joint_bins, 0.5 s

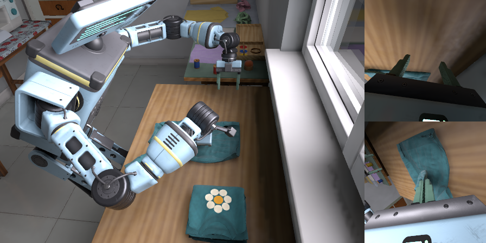R joints 97 41 -52 97 96 -86 50, 546 -147 134, 0 57 -82, 0 -82 -57, 3. L joints 122 43 -91 75 -73 77 -62, 618 248 85, 1 -34 -94, 100 -4 2, 75. Torso joints 323. Base. Camera 605 -885 798, -15 76 -63, 99 14 -6

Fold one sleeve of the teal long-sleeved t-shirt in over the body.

125 129 128 126 129 128 124 3 128 128 128 128 128 128 128 174 128 128 128 128
